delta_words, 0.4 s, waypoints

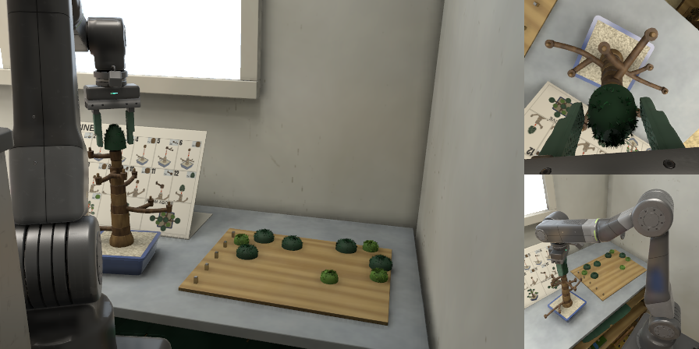R -322 255 1075, 0 100 0, -89 0 -46, 55. Base. Camera 555, 1 29 96, 100 -2 0

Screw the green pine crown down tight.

R right 0 ccw 50 B500500500
